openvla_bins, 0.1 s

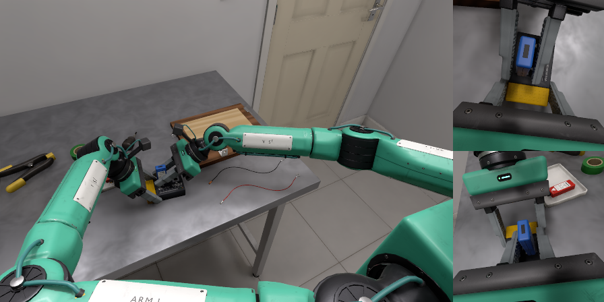R -194 77 839, -81 56 16, -33 -67 67, 27. L -208 112 847, 46 49 74, 34 67 -66, 65. Camera 707, 6 -71 -70

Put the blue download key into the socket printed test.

128 129 129 128 128 128 63 128 128 128 128 128 128 127
